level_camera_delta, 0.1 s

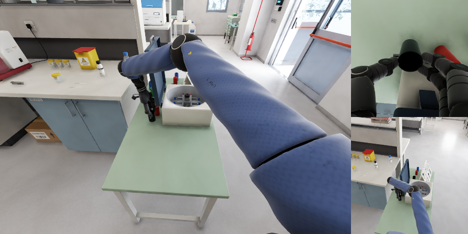R -176 624 792, 22 98 -1, 1 1 100, 42, tips 0 -33 176, 15 34 178, -15 29 178. Base. Head -11 40. Camera 738, 0 65 76, 100 0 0

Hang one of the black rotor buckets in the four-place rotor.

R498493500500499500485t500513497i500488497m500490497 B500500500 E501500
